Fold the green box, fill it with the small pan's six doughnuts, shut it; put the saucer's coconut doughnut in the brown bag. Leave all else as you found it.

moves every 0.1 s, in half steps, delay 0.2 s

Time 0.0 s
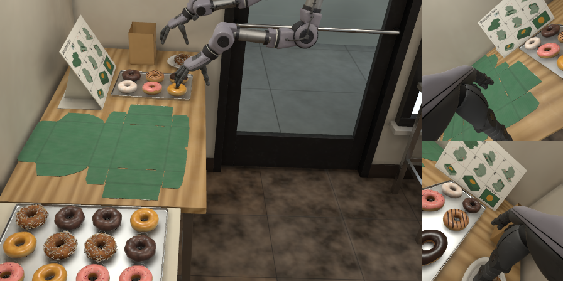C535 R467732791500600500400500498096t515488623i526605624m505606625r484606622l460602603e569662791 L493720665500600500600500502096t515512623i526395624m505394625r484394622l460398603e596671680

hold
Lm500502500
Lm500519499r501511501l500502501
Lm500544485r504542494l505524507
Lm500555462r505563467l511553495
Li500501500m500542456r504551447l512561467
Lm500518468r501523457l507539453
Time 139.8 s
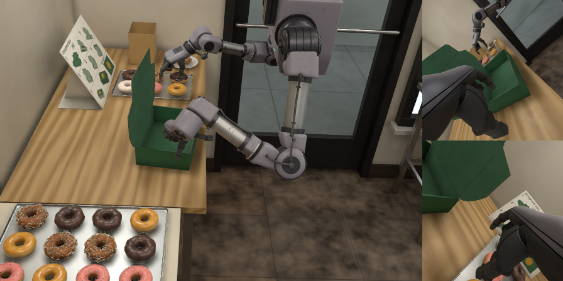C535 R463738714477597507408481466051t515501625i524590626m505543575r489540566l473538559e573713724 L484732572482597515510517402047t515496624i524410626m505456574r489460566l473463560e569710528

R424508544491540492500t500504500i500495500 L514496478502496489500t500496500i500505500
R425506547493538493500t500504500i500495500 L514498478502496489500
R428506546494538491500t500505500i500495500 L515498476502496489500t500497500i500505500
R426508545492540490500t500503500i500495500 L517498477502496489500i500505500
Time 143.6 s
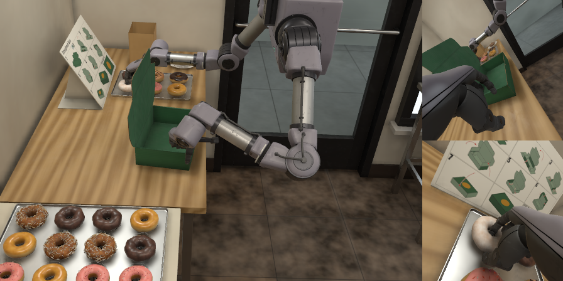C535 R424761734493600502403493525018t515523624i522568625m505543569r489541561l473539555e529710706 L491731562497598517518517403029t515484624i523423626m505456574r489460566l473463560e572697511

R500490500
hold
hold
Rt501505499i499495499r500500499l500500499
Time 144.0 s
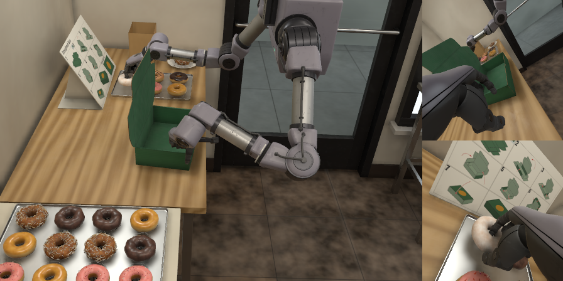C535 R424756734493600502403493525017t515524624i522568625m505543569r489541561l473539555e529710707 L491731562497598517518517403029t515484624i523423626m505456574r489460566l473463560e572697511

Rt501506499m500500499
R519488496500502500500i499494499m500501498
R553468491500504500500r500501499l500500499
R585464485500506500500
R598470480500508500500
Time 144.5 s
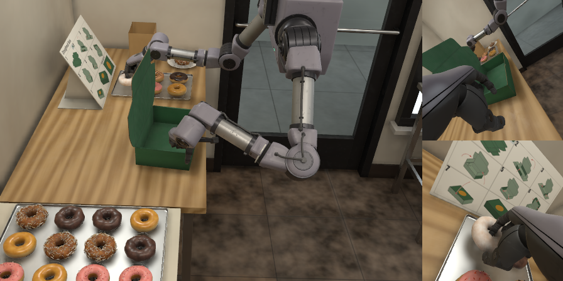C535 R427754733493600502404493526017t515524624i522568626m505544567r488541560l473539554e535712708 L491731562497598517518517403029t515484624i523423626m505456574r489460566l473463560e572697511

R603474476500508500500
R603476476498508499500
R605478477498508499500
R605478477498508499500
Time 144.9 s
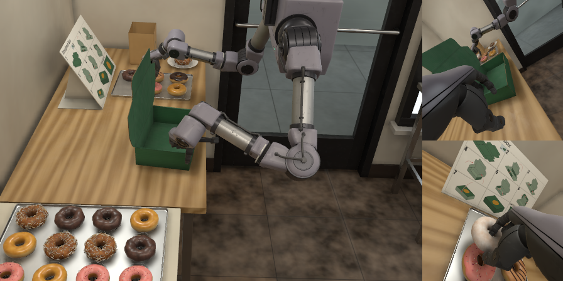C535 R448747729492600503405492531017t515524624i522567626m505544567r488542559l473539554e557718711 L491731562497598517518517403029t515484624i523423626m505456574r489460566l473463560e572697511

R605478477499508497500
R606478475499508497500
R581482481498508499500
R537492490
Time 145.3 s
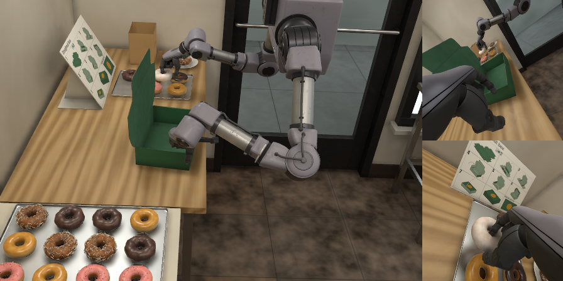C535 R471742724493600503407493537017t515524624i522567626m505544567r488542559l473539554e579718713 L491731562497598517518517403029t515484624i523423626m505456574r489460566l473463560e572697511

hold
R497500501
hold
hold
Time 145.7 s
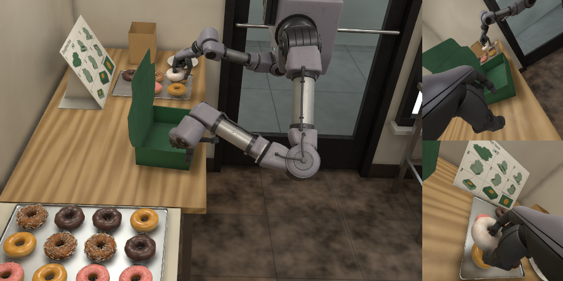C535 R479740722493600502408493540017t515524624i522567626m505544567r488542559l473539554e583717713 L491731562497598517518517403029t515484624i523423626m505456574r489460566l473463560e572697511

hold
B499505501
B497513503
B495523505
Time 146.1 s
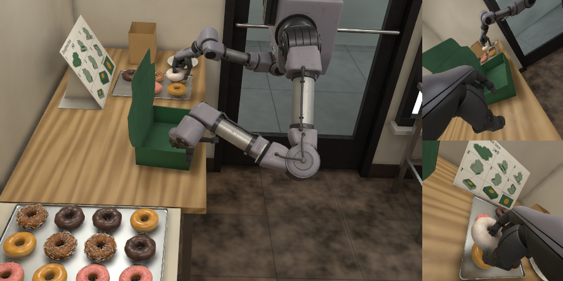C535 R479740722494600502408493540016t515524624i522567626m505544567r488542559l473539554e583717713 L491731562497598517518517403029t515484624i523423626m505456574r489460566l473463560e572697510

B494533507
B492542509
B490548510
B489554512
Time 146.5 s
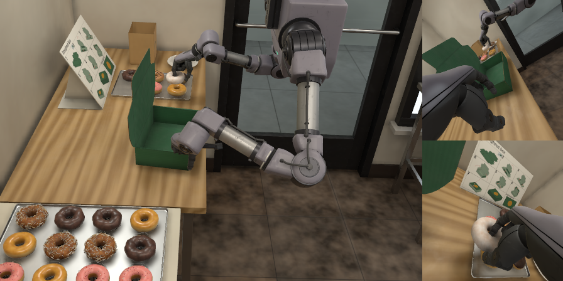C535 R479740709494600502408493538016t515525624i522567626m505544567r488542559l473539554e584717700 L495731550496598517520517403029t515484624i523423626m505456574r489460566l473463560e578697497

B488559513
B487564514
B486566514
B486568514
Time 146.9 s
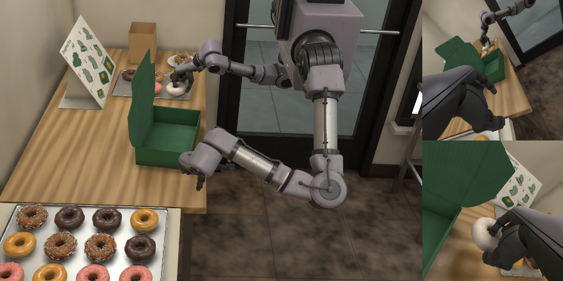C535 R482740681493600502406493535016t515525624i522567626m505544567r488542559l473539554e587717675 L503731522496598517523517404029t515484624i523423626m505456574r489460566l473463560e588697472

B487565514
B487564514
Rt501506499 B487561513
B488557512
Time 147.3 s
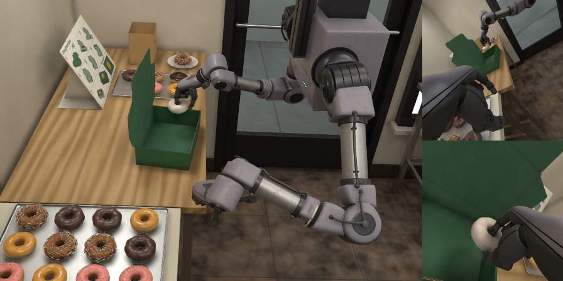C535 R487740647493600502405493531016t515525624i522567626m505544567r488542559l473539554e592717646 L515731490495598517527517405029t515484624i523423626m505456574r489460566l473463560e602697444

B490550511
B491544510
B493536508
B495527505
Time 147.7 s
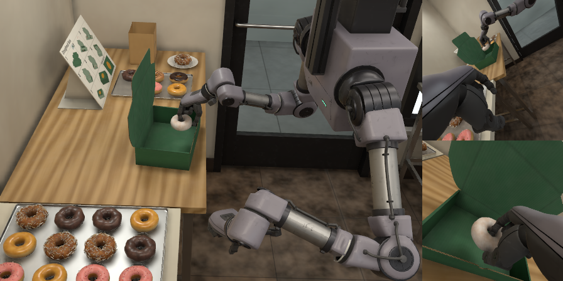C535 R492740620493600501404493527016t515525624i522567626m505544567r488542559l473539554e596717624 L525731464494598517531517406029t515484624i523423626m505456574r489460566l473463560e613697422

B496517503
B498508502
hold
hold
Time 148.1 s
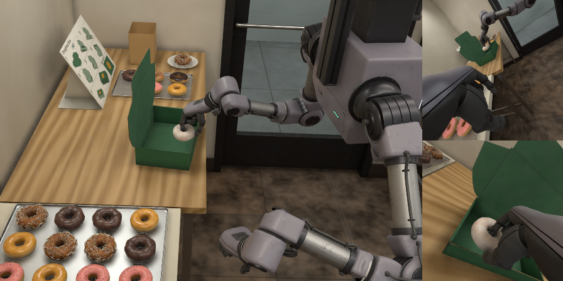C535 R494741608493600501404493526016t515525624i522567626m505544567r488542559l473539554e598717615 L530731452494598516532517407029t515484624i523423626m505456574r489460566l473463560e618697414

L500500500
hold
hold
hold
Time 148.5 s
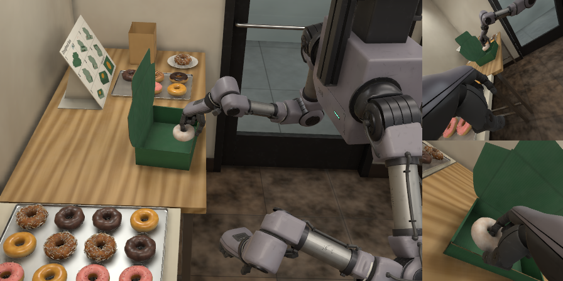C535 R494740609493600501404493526016t515525624i522567626m505544567r488542559l473539554e598717616 L530731453494598516532517407029t515484624i523423626m505456574r489460566l473463560e618697414

R454508502
R408518503
R386518501500498500500
R395522502502498501500
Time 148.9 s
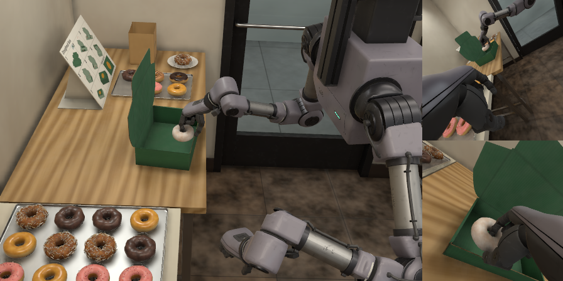C535 R488742609494600501404494526016t515525624i522567626m505544567r488542559l473539554e589719612 L531731453494598516532517407029t515484624i523423626m505456574r489460566l473463560e618697414

R420540503
R447558502
R474570500
R493574500
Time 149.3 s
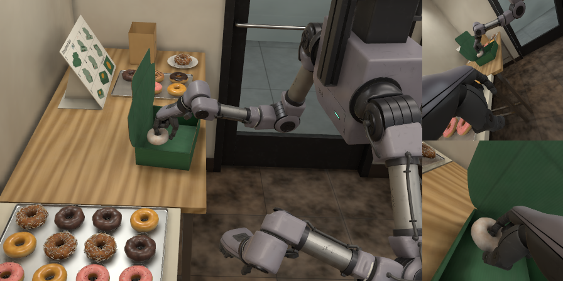C535 R467749609494600501403494525016t515525624i522567626m505544567r488542559l473539554e573719605 L530731452494598516532517407029t515484624i523423626m505456574r489460566l473463560e618697414

R502566501
R503552499t501504499i500496499
R500528500t500501500i500499500
R500512500t500499500i500501500
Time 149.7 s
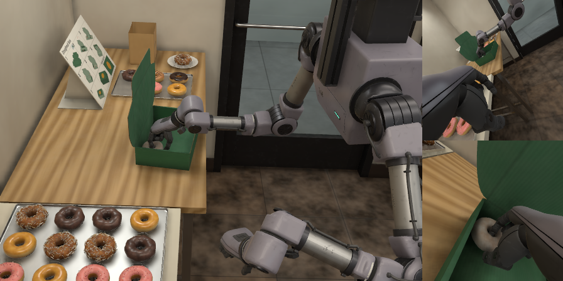C535 R465764609493600501403493525016t515525624i522567626m505544567r488542559l473539554e573720602 L530731452494598516532517407029t515484624i523423626m505456574r489460566l473463560e618697414

R500500500
R502494501t500499500i500501500
R500478500t500499500i500501500
R500462500
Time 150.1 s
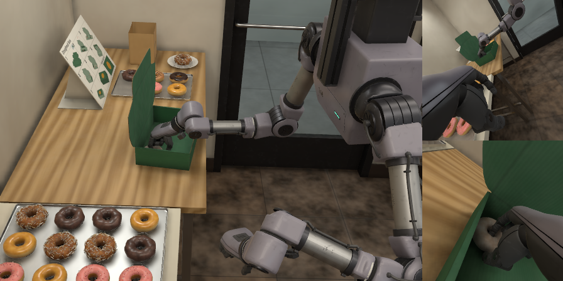C535 R465766609493600502403493525018t515524624i522568626m505544567r488542559l473539554e574720602 L530731452494598516532517407029t515484624i523423626m505456574r489460566l473463560e618697414

R500444500t500496500i500505500
R502430501t500498500i500502500m500500502r500499502l500500502
R509426501t500496500i500504500m500499505r500499504l500499503
R523430498t500499500i500501500m500499505r500499505l500499504
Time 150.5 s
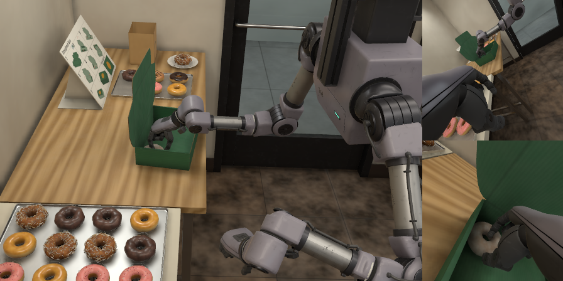C535 R465756609493600502403493525022t515521624i523571626m505544567r488542559l473539554e573719604 L530731452494598516532517407029t515484624i523423626m505456574r489460566l473463560e618697414

R547448497t500496500i500504500m500500505r500499504l500499504
R563466495t500495500i500505500m500500503
R547484497r500499502
R517494499m500500501r500500501
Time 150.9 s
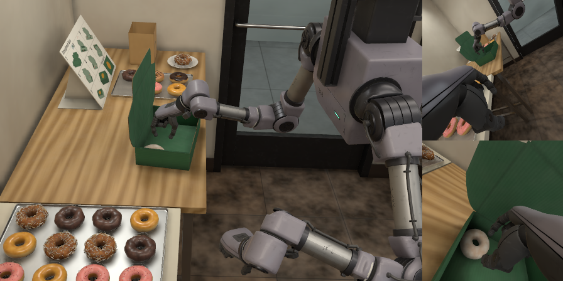C535 R473743609493600502403492525026t514518624i523575626m505544573r489540565l473537558e580719608 L530731452494598516532517407029t515484624i523423626m505456574r489460566l473463560e618697414

hold
hold
B500499500
B502494496
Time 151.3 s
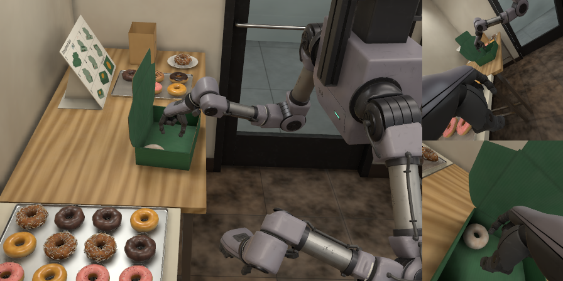C535 R477741608493600502403493525031t514515624i523578626m505544574r489540566l473537559e581719609 L530731452494598516532517407029t515484624i523423626m505456574r489460566l473463560e618697414

B506486490
B511476483
B515465477
B518456471
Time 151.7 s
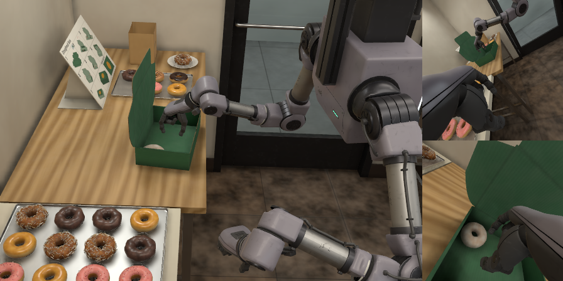C535 R476742614493600502404493527031t514515624i523578626m505544574r489540566l473537559e580719615 L527731457495598516530517406029t515484624i523423626m505456574r489460566l473463560e611697419

B520451466
B522446462
B523442460
B524438458
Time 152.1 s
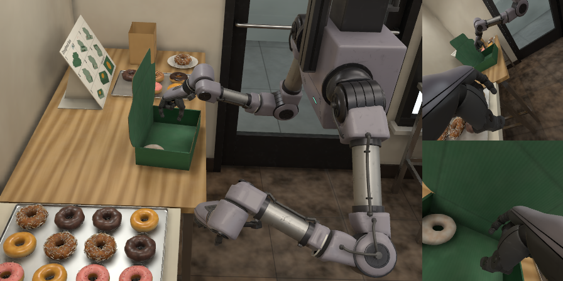C535 R473742645493600502407493535031t514515624i523578626m505544574r489540566l473537559e577719637 L509731484496598517521517404029t515484624i523423626m505456574r489460566l473463560e588697439

B524438458
B524440459
B523443461
B520450466
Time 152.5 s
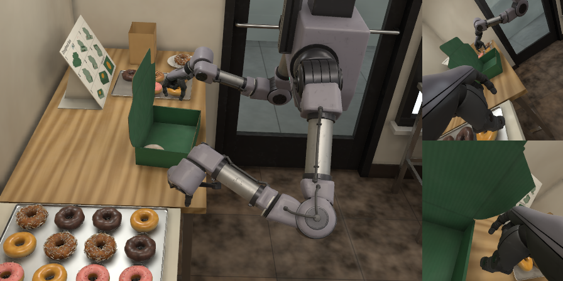C535 R475741686493600503412493547031t514515624i523578626m505544574r489540566l473537559e577719666 L490731522498598517509517402029t515484624i523423626m505456574r489460566l473463560e562697467

B517457470
B514464475
B511473482
B507484489
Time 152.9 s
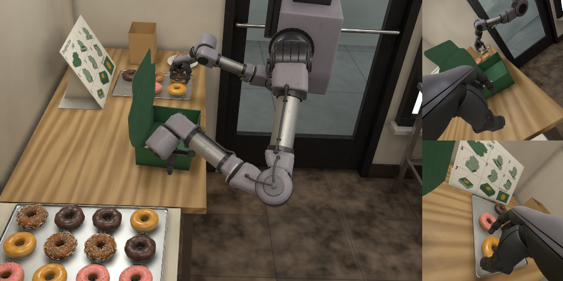C535 R480741719494600504417493556031t514515624i523578626m505544574r489540566l473537559e579719686 L478731554500599517499517402029t515484624i523423626m505456574r489460566l473463560e546697490

B503494495
hold
hold
hold
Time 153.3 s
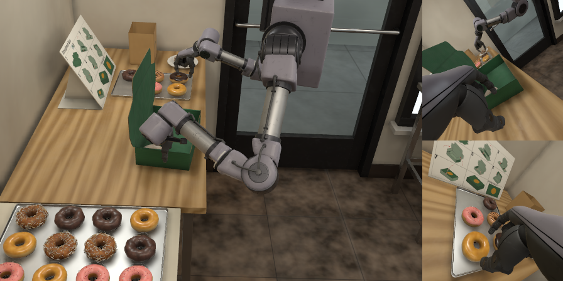C535 R482741728494600504419493558031t514515624i523578626m505544574r489540566l473537559e580719691 L475731563501599517496517402029t515484624i523423626m505456574r489460566l473463560e543697495

hold
R463520505
R425540509
R409544509
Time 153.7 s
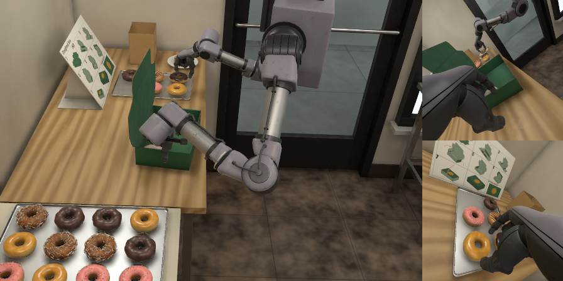C535 R481742728494600504419493558031t514515624i523578626m505544574r489540566l473537559e576719689 L475731563501598517496517402029t515484624i523423626m505456574r489460566l473463560e543697495

R411546510500502500500t501501500i500499500
R414548512
R418546510t501503500i500498500
R442544506t500503500i500496500
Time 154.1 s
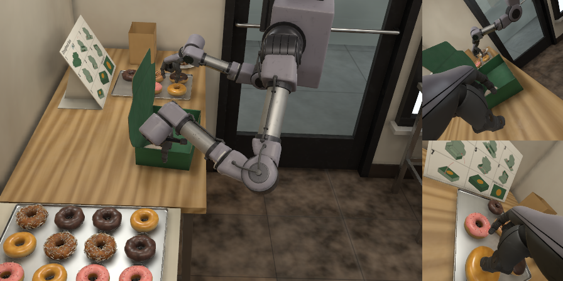C535 R462752730495600503419494559031t515515624i523578626m505544574r489540566l473537559e557718685 L475731563500599517496517402029t515484624i523423626m505456574r489460566l473463560e543697495

R472542503t500506499i500494499m500500497r500500498l500501498
R493542500t500502500i500497500m500500501r500500501l500500501
R498538499t500502500i500497500m500500501r500500501l500500501
R500522500t500504500i500495500m500500499r500500499l500500499
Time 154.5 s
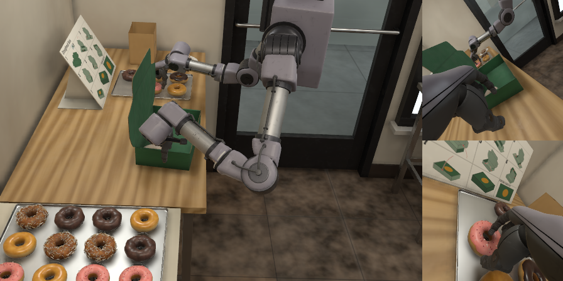C535 R452762731495600503419494559024t515520624i523573625m505544573r489540565l473538558e548716683 L475731563501598517496517402029t515484624i523423626m505456574r489460566l473463560e543697495

Rt500499500i500499500m500500501r500500499l500501500
Rt500499500i500502500m500500501r500499500l500500501
Rt500501500i500499500m500500501r500500501l500500501
Rt500504500i500495500
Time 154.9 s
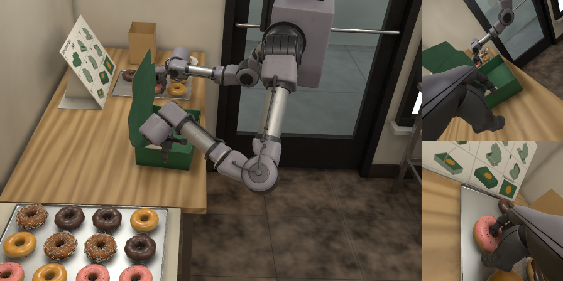C535 R451766731494600504419493559022t515520624i523571626m505543574r489540565l473538559e548716683 L475731563501598517496517402029t515484624i523423626m505456574r489460566l473463560e543697495

hold
Rt500504500i500495500
Rt500503500i500497499
Rt500504500i500496499m500500497r500500498l500500498
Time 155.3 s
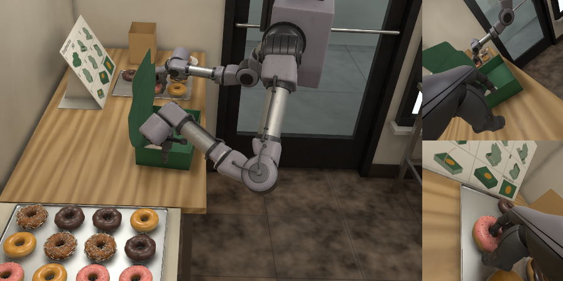C535 R451766731494600504419493559018t515523624i522568626m505544574r489540566l473538559e548716683 L475731563501598517496517402029t515484624i523423626m505456574r489460566l473463560e543697495

Rt500506499i499495499r500500497
Rm500500497l500500497
Rt501505499m500500497r500500497
hold
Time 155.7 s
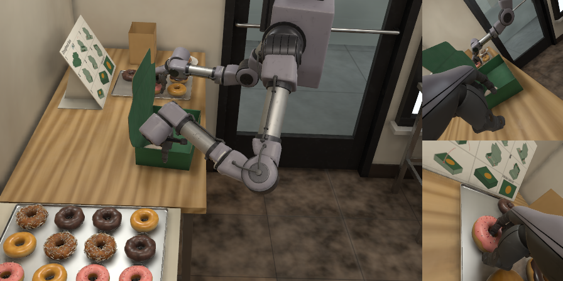C535 R451766731494600504419493559017t514524624i522567626m505544571r489540563l473538557e548716683 L475731563501598517496517402029t515484624i523423626m505456574r489460566l473463560e543697495

hold
R500478500m500500499r500501499l500501499
R500456500
R510436499
R525432497
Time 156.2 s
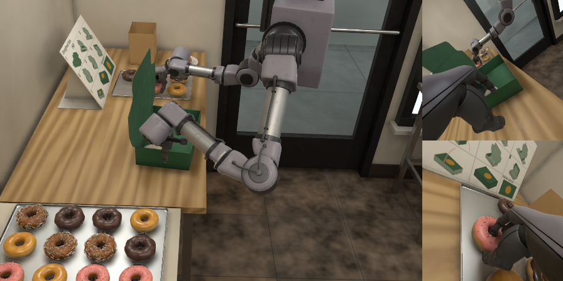C535 R452762731494600504419493559017t515524624i522567626m505544569r489541561l473538556e549716683 L475731563501598517496517402029t515484624i523423626m505456574r489460566l473463560e543697495

R551444494
R572458491
R585466490
R585466490t501505499i499494498m500500499r500500499l500500499
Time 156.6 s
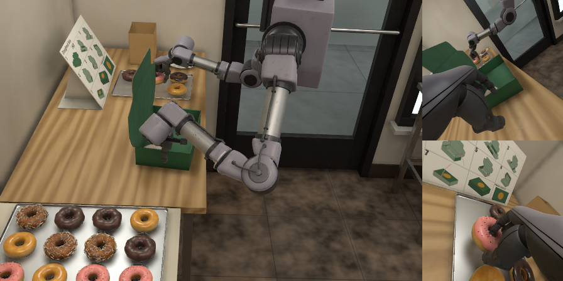C535 R459749730494600504419493559017t515524624i522567626m505544568r488541561l473539555e559718685 L475731563501598517496517402029t515484624i523423626m505456574r489460566l473463560e543697495

R584466492t501506499i499493498
R579466491m500500498
R549480493r500500499l500500499
hold
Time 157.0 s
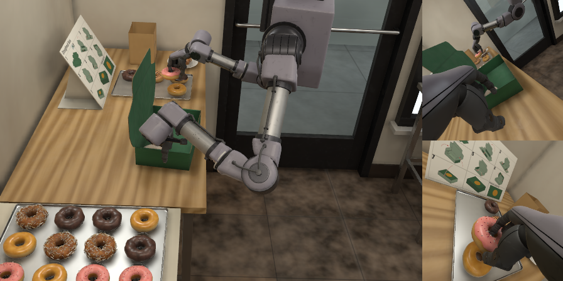C535 R478742728494600504419492559016t515524624i522566626m505544568r488541560l473539554e577719690 L475731563501598517496517402029t515484624i523423626m505456574r489460566l473463560e543697495

hold
hold
B499501501
B496506505
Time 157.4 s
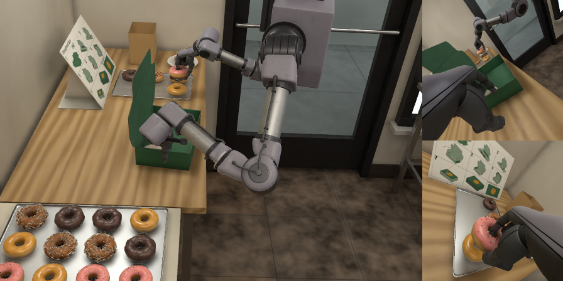C535 R481740727494600504419493559016t515524624i522566626m505544566r488541559l473539554e579719691 L475731563501598517496517402029t515484624i523423626m505456574r489460566l473463560e543697495

B489514514
B481524525
B473533535
B468540541
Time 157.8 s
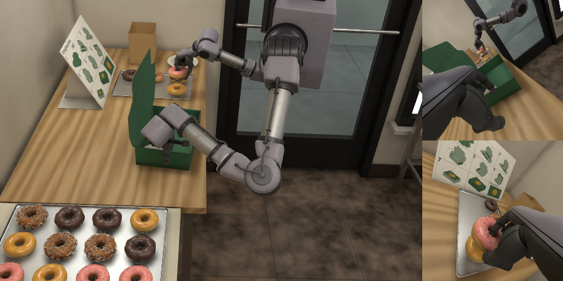C535 R480740721494600504418493556016t515525624i522566625m505544566r488541559l473539554e578719684 L478731556500598518499518402029t515484624i523423626m505456574r489460566l473463560e551697487

B464545546
B461548550
B460550552
B461548550
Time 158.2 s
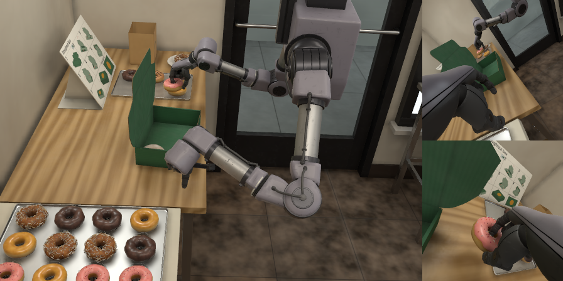C535 R477740687494600503411493545015t515525624i522566625m505544566r488541559l473539554e580719662 L497731523498598517512517402029t515484624i523423626m505456574r489460566l473463560e579697463

B463545547
B468539541
B473533535
B481524525
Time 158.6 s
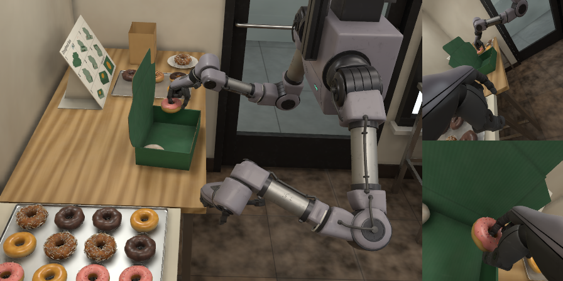C535 R480740647494600502405493531015t515525624i522566625m505544566r488541559l473539554e584719639 L524731488495598517526517405029t515484624i523423626m505456574r489460566l473463560e612697443

B489515515
hold
hold
hold
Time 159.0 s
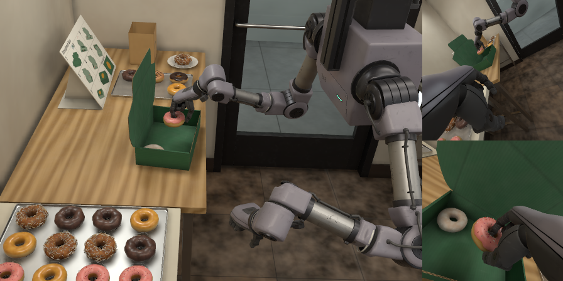C535 R483740630494600502403493525015t515525624i522566625m505544566r488541559l473539554e587719631 L538731474494598516533517407029t515484624i523423626m505456574r489460566l473463560e625697436

hold
hold
R457516504
R419536508500498500500
